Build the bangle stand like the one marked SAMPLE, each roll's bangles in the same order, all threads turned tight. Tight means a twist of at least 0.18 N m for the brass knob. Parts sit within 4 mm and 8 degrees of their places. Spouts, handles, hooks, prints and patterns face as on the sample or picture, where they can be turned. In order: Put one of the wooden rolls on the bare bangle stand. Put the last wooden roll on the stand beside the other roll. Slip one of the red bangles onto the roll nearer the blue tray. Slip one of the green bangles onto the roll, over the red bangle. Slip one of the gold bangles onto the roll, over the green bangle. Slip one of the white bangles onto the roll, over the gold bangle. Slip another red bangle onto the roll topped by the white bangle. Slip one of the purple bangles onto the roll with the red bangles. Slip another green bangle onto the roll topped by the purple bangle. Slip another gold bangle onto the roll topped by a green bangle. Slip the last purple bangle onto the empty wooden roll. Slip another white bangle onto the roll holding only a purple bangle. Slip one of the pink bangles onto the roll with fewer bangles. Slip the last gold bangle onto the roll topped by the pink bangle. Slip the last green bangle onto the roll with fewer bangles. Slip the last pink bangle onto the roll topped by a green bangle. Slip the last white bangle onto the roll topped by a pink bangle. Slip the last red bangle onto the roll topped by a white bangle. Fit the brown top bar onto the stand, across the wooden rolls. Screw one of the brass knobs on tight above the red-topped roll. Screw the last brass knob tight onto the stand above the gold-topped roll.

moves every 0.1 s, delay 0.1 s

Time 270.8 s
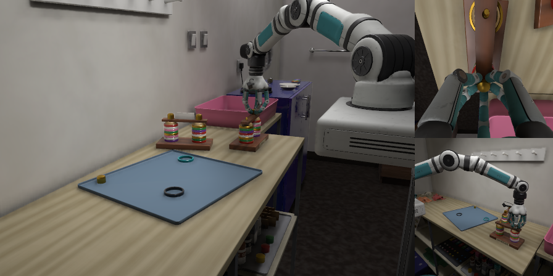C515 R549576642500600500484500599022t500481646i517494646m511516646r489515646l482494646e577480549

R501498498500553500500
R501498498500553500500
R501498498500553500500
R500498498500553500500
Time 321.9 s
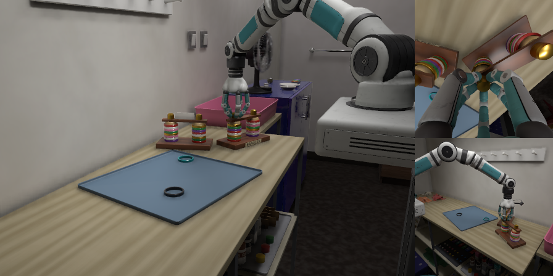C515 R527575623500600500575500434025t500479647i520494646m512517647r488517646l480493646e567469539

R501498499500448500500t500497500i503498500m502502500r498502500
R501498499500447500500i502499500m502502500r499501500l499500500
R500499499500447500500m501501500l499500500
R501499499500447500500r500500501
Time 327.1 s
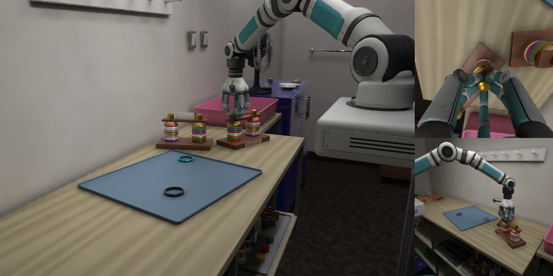C515 R527575623500600500468500595022t500481646i517495646m511515646r489516646l482494646e567469539

R501499499500553500500
R502499499500553500500
R502499499500553500500
R502499498500553500500
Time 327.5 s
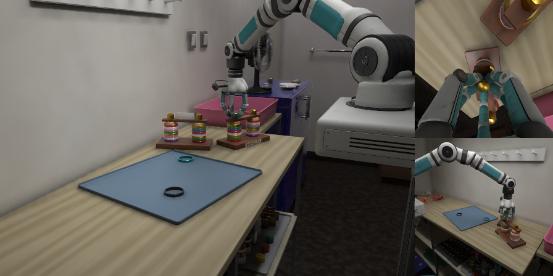C515 R527576623500600500545500589022t500481646i518495646m511515646r489515646l482494646e567469539

R501499498500553500500
R501499498500553500500
R501499498501553500500
R501499498501553500500
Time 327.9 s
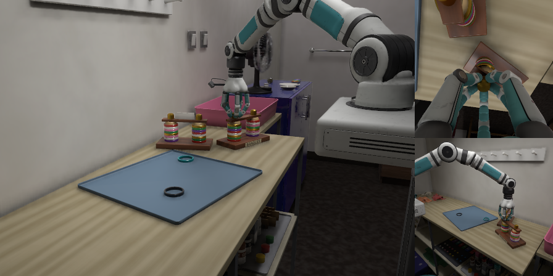C515 R527576623500600500595500531022t500481646i518495646m511515646r489515646l482494646e567469539

R501499498500553500500
R501499498500553500500
R501499498500553500500i489503494l510500494
R501499498500553500500
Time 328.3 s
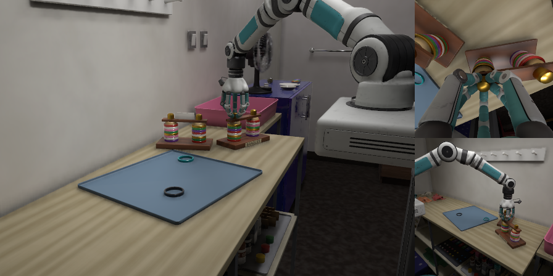C515 R527576623500600500589500454022t500481646i517495646m511515646r489515646l482494646e567469539

R501499498500540500500
R501499498500518500500
R500499498500504500500t500507496i492503496m493495496r505493496l509501496
Rt500506497i493503497m494496497r505494497l507501497
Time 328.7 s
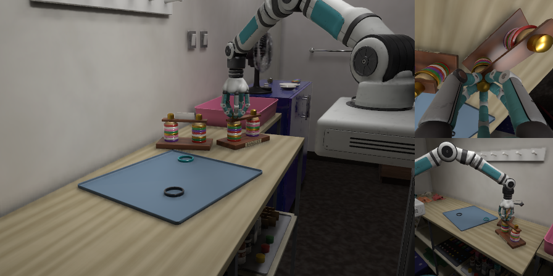C515 R527576623500600500559500419021t500481646i517494646m511515646r489515646l482493645e567469539

Rt500507497i492503496r505493496l508501497
R500499498500499500500t500504498i496502498m497497498r503497498l504500498
R500499498500498500500t500501500i499500500m500499500r500500499l500500499
R500499499500496500500t500499500i500499500m501500500r500501500l499500500
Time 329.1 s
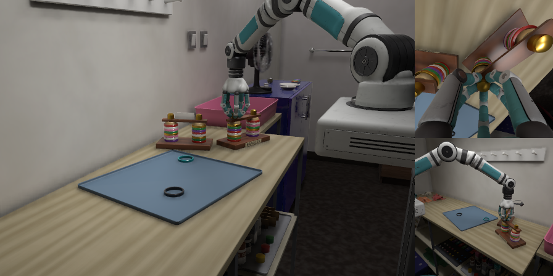C515 R527576623500600500560500420023t500480646i518494646m511515646r488515646l481493646e567469539

R501499499500493500500i500500499m500501500
R501499498500480500500t500499500i501500500r500501500l499500500
R500499499500462500500t500499500i501499500m501501500r499501500l498499500
R500498499500451500500t500498500i502499500m501502500r499502500
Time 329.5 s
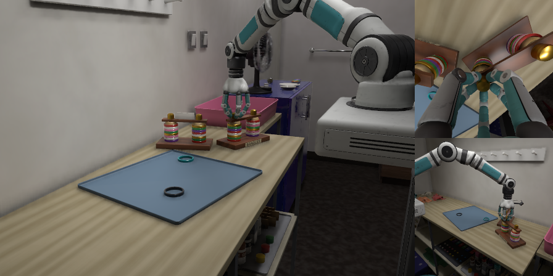C515 R527576623500600500576500435025t500478647i520494647m511516646r488517646l480493646e567469539

R500498499500448500500i501498499r499501500
R501498499500447500500i501499500l501500500
R501499499500447500500
R501499499500447500500i501500500m501501500r499501500l500501500
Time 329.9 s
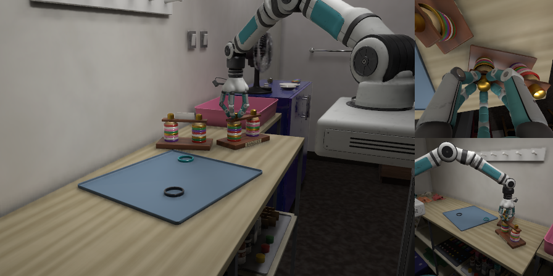C515 R527576623500600500600500508029t500477647i521492646m512518646r487518646l479492646e567469539

R501499499500447500500i501500500
R500498499500447501500m501501500l498500501
R500498499500447501500i501500500m501501500r500501500
R501499499500447500500
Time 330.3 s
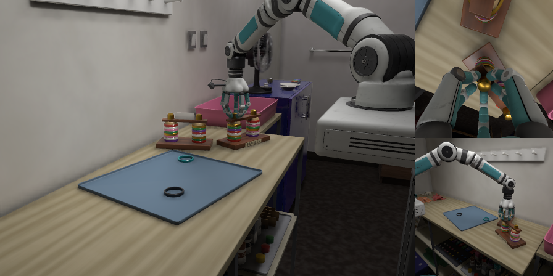C515 R527575623500600500565500576030t500477647i522492647m513519646r486519646l478493646e567469539

R501499499500447500500
R500499499500447500500
R501498499500447500500
R501499498500447500500
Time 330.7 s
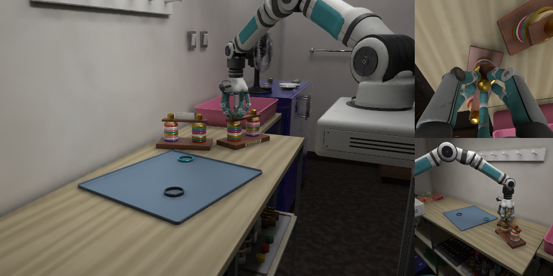C515 R527576623500600500491500600031t500477647i522492646m514519646r486519646l478492647e567469539

R501499499500447500500
R500499499500447500500
R500498499500448500500
R500498499500448500500
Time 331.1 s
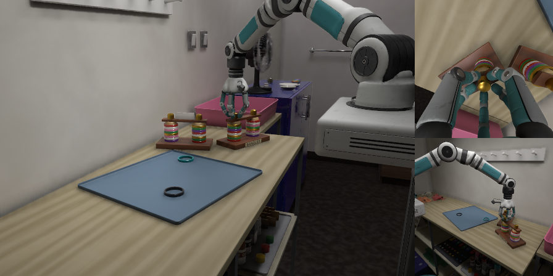C515 R527576623500600500423500564031t500477647i522492646m514519646r486519646l478492647e567469539

R501499499500447500500
R501499498500447500500
R501499499500447500500
R500498499500447501500
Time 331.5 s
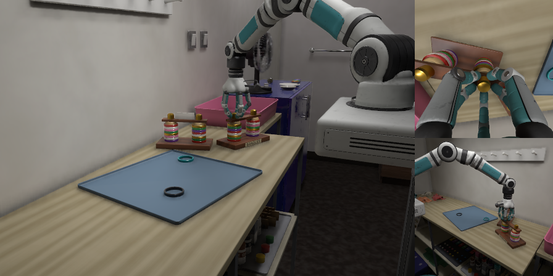C515 R527575623500600500400500490031t500477647i522492646m514519646r486519646l478492647e567469539

R500499499500447501500
R501499499501447500500
R501499499501447500500
R500498498500447500500
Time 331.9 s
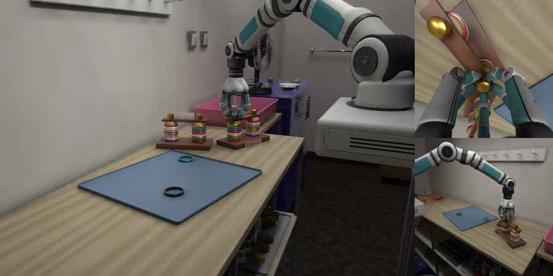C515 R527576623500600500437500422031t500477647i522492646m514519646r486519646l478492647e567469539

R500498499500447500500
R501499499500447500500
R501499499500454500500
R501499499500474500500
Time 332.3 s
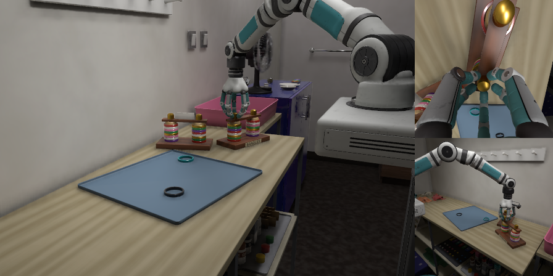C515 R527575623500600500510500401031t500477647i522492646m514519646r486519646l478492647e567469539

hold
R500499499500499500500
hold
hold
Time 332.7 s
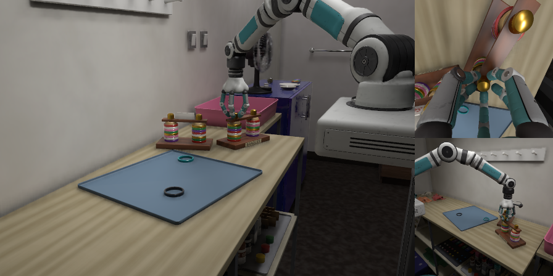C515 R527575623500600499525499403031t500477647i522492646m514519646r486519646l478492647e567469539

R501498499501502500500t500503500i498501500m499498500r501499500l502501500
R501498499501503500500t500506500i496502500m498496500r502496500l505502500
R501498498500505501500i496502500
R501499498500510500500t500502500i495502500m497496500r503496500l505502500
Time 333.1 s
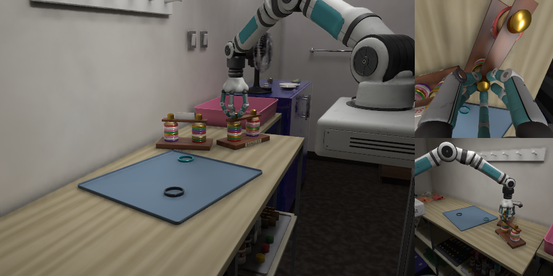C515 R527575623500600500522500402026t500480647i520494647m513517647r487517646l480494647e567469539

R501499498500527500500t500503498i498501499m499499499r501499499l502501499
R501500498500544500500t500507497i494502497m496495497r504495497l507502496
R501500499500551500500t500510495i490503494m494492494r505491494l511503493
R501499499500553500500t500510495i489503494m493491494r506490494l512503493
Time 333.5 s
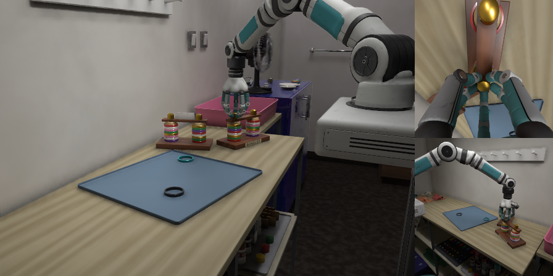C515 R527575623500600500475500403023t500481647i518494646m512515646r489516646l481495647e567469539

R501499498500553500500l512502494
R501498498500553500500m493492495
R501498498500553500500i491503495
R501499499500553500500
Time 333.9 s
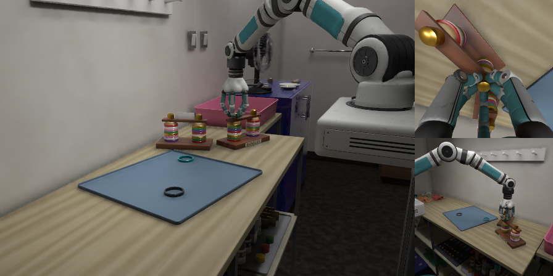C515 R527576623500600500414500450022t500481647i517494646m511515646r489516646l482495646e567469539

R501499499500553500500
R501498499500553500500
R500499499500553500500l512500495
R501499499500553500500
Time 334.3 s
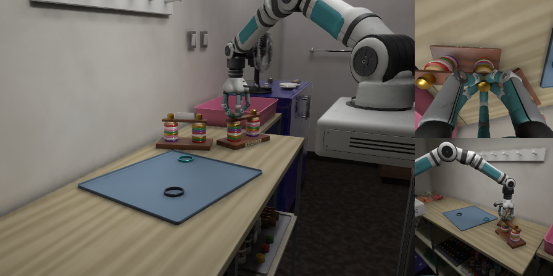C515 R527576623500600500403500526022t500482647i518495646m511515646r489516646l482495646e567469539

R501499499500553500500
R501499499500553500500
R501499499500553500500
R501499499500553500500
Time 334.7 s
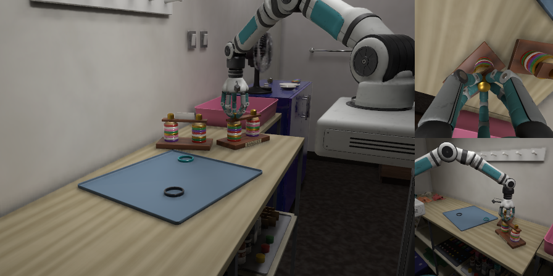C515 R527576623500600500451500587022t500482647i518495646m512515646r489516646l482494646e567469539

R501499499501553500500
R501499499501553500500
R501499499500553500500
R501499499500553500500
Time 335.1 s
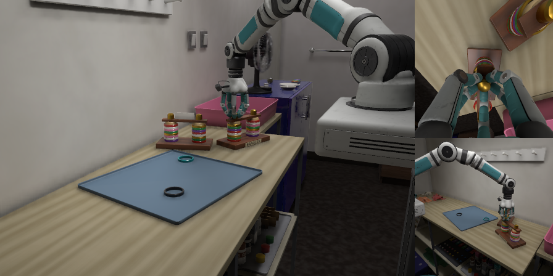C515 R527576623500600500527500596022t500481647i518495646m512515646r489516646l483494646e567469539

R501499499500553500500
R501499499501553500500
R501499499501553500500
R501499499500553500500
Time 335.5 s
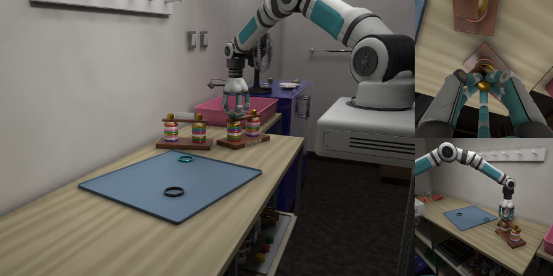C515 R527576623500600500587500548022t500481647i518495646m512515646r489515646l483494646e567469539

R501499499500553500500
R501499499500553500500
R501499498501553500500
R501499498500553500500
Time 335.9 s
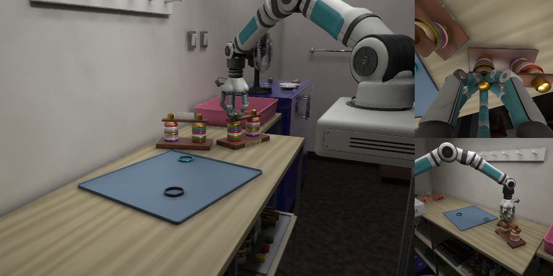C515 R527576623500600500596500472022t500481647i518494646m511515646r489515646l482494646e567470539

R501499499500553500500
R501499499500539500500i489502495m493493495r505492496l511502494
R501499498500518500500
Rt500508496i492501496m495494496r504494496l509502495
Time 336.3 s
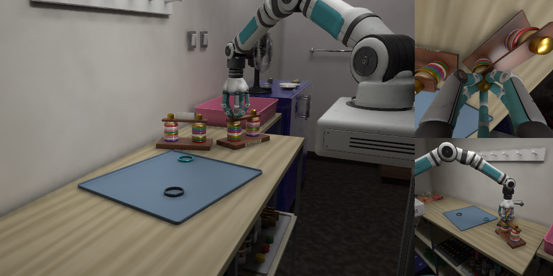C515 R527576623500600500560500420022t500481647i518494646m511515646r488515646l482494646e567469539

Ri493501497m495495497r503495497l508501496
Ri492502496r504494496l509501495
R501499498500499499500t500504498i496501498m498497498r502497498l505501497
R501499498500497499500t500500499i500501500m500499500r501500500l501500500
R501499498500495500500t500499500i501500500m500501500r500501500l499500500
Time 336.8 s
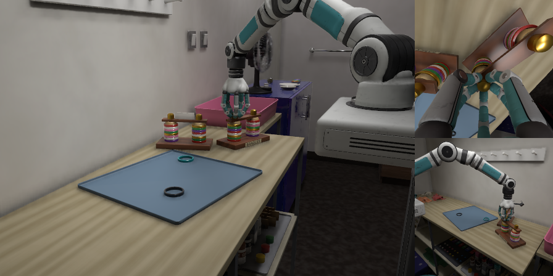C515 R527576623500600500559500419022t500481647i518494646m511515646r488515646l482494646e567469539

R501499499500493500500m500501500
R501500499500480500500i501499500m501501500r499501500l499500500
R500499499500462500500t500499500m501501500r499501500l499500500
R500499499500451500500t500497500i503499500m502502500r498502500l498500500
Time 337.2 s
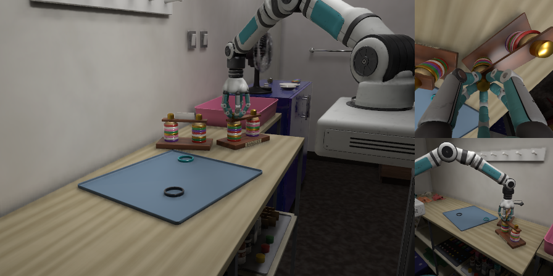C515 R527576623500600500571500430025t500479647i520494646m512516646r487516646l480493647e567469539

R500498499500448500500m501501500r499501500
R500498499500447501500i501500500m501501500
R501498499500447501500i501500500m501501500r500501500
R501499499500447500500m501502500l499500500
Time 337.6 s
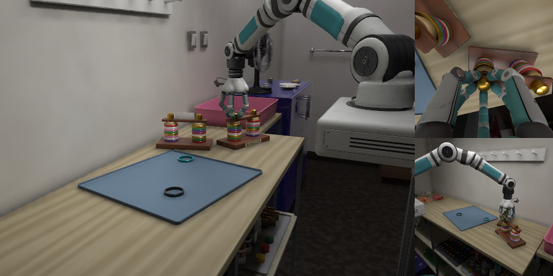C515 R527576623500600500600500498030t500476647i522493646m513517646r486518646l478493647e567469539

R500499499500447500500r500501501
R500499499500447500500
R501498499500447500500
R501498498500448500500
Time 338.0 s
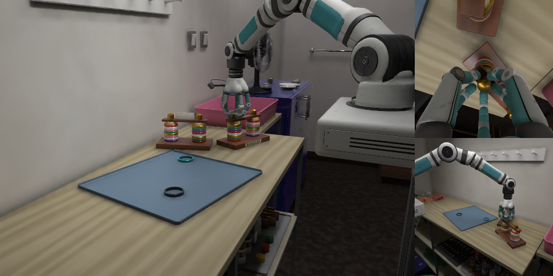C515 R527576623500600500572500570032t500476647i522493646m514519646r486519647l477493647e567469539

R501498498500448500500
R500498499500447500500
R500498499500447500500
R501499499500447500500
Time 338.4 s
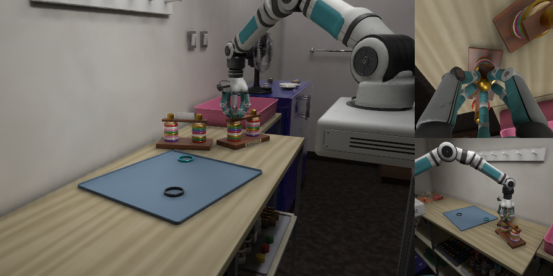C515 R527575623500600500501500600032t500476647i522493646m514519646r486519647l477493647e567469539

R501499499500447500500
R501499499500447500500
R500498499500447500500
R500498499500447500500
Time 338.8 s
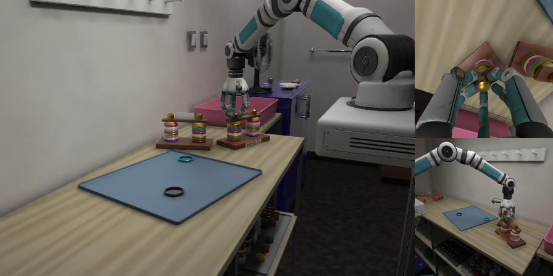C515 R527576623500600500430500571032t500476647i522493646m514519646r486519647l477493647e567469539

R501498499500448500500
R501499499500448500500
R501499499500447500500
R500499499500447500500
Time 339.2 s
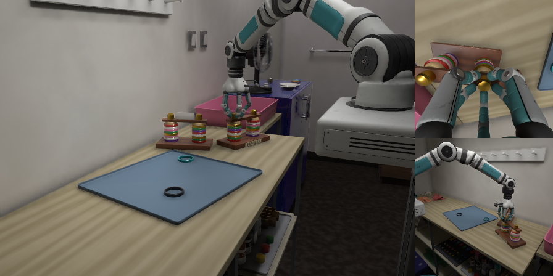C515 R527575623500600500400500501032t500476647i522493646m514519646r486519647l477493647e567469539

R500498499500447500500
R500498498500447500500
R501498498500457500500
R501499499500478500500
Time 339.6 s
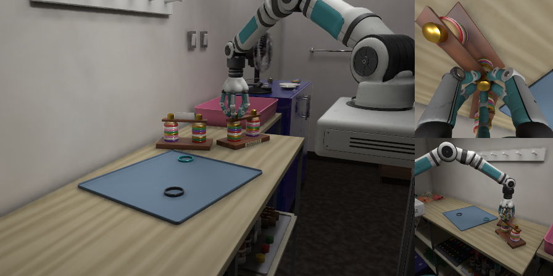C515 R527575623500600500429500429032t500476647i522493646m514519646r486519647l477493647e567469539

hold
hold
hold
R500498499500501500500t500504500i497501501m499498501r502497500l503501500
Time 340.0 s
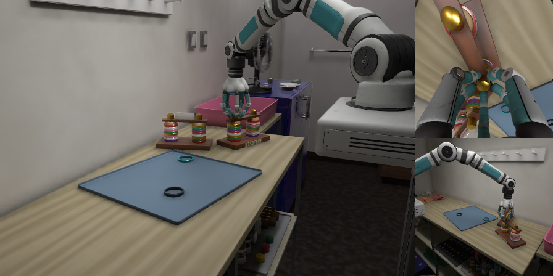C515 R527575623500600500444500417032t500476647i522493646m514519646r486519647l477493647e567469539

R500498499500503500500t500506500i496501501m498497501r503496500l505501500
R501499499500506500500t500506499i495501500m497496500r503495500
R501500499500508500500i494502499m496495499r503495499l505502499
R501501498500511500500i498501499m499499499r502498499l502501499
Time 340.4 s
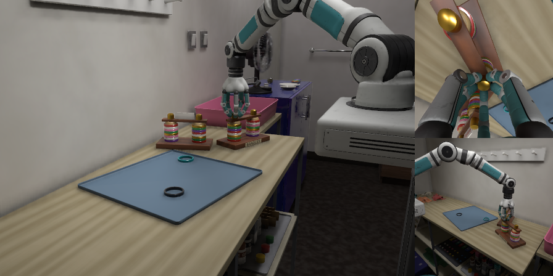C515 R527575623500600500439500420024t500480647i519494647m512517647r488516648l480494647e567469539

R501503498500515500500t500511494i486505492m492489492r509487491l514504492
R501504498500517500500t500520489i475509483m485479484r516477482l526508483
R501505498500520500500t500525484i468511475m481474477r520471474l533510475
R501504498500533500500
